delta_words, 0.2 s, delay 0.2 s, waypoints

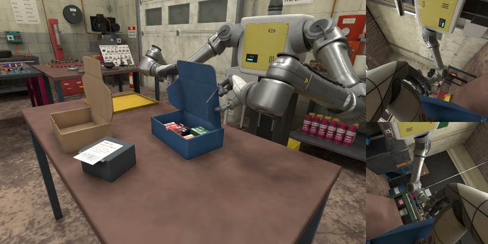R -2 202 871, 36 61 -71, 79 -60 -11, 55, tips 13 15 134, 25 86 135, 7 86 135, -11 87 131. L 128 202 686, -55 61 57, -15 60 -78, 54, tips 13 -15 134, 26 -86 135, 7 -86 136, -11 -44 71. Base. Camera 383, 0 38 93, 100 -1 0

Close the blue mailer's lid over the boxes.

R left 9 down 9 near 21 tipaway 2 cw 1 tipright 4 close 1t500500500i500499500m500499500r500501500 L left 23 down 9 near 1 tipaway 3 ccw 1 tipright 3 close 1t500500500i500500500m500500500r500500501 B501499500
